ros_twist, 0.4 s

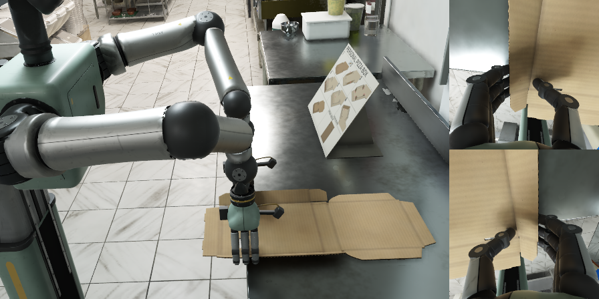R 491 -107 25, 1 -13 -99, 0 -99 13, 31, tips 0 -24 144, 23 25 147, 0 25 147, -23 25 147. L 490 123 25, 1 7 -100, 2 -100 -7, 31, tips 0 24 145, 23 -25 147, 0 -25 147, -23 -25 147. Base. Camera 508 -946 812, -5 86 -50, 100 2 -6

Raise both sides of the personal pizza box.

right_twist: {linear: {x: 0.063, y: 0.004, z: 0.002}, angular: {x: -0.20, y: 0.00, z: 0.01}}
right_gripper: {position: 0.030}
right_thumb: {thumb_x: 0.000, thumb_y: -0.003, thumb_z: 0.000}
right_index: {index_x: 0.000, index_y: -0.003, index_z: 0.000}
right_middle: {middle_x: 0.000, middle_y: -0.003, middle_z: -0.001}
right_ring: {ring_x: 0.000, ring_y: 0.000, ring_z: 0.000}
left_twist: {linear: {x: 0.062, y: 0.001, z: -0.010}, angular: {x: -0.02, y: 0.00, z: 0.00}}
left_gripper: {position: 0.031}
left_thumb: {thumb_x: 0.000, thumb_y: 0.003, thumb_z: 0.000}
left_index: {index_x: 0.000, index_y: 0.003, index_z: -0.001}
left_middle: {middle_x: 0.000, middle_y: 0.003, middle_z: -0.003}
left_ring: {ring_x: 0.000, ring_y: 0.000, ring_z: 0.000}
cmd_vel: {linear: {x: 0.000, y: 0.000}, angular: {z: 0.000}}
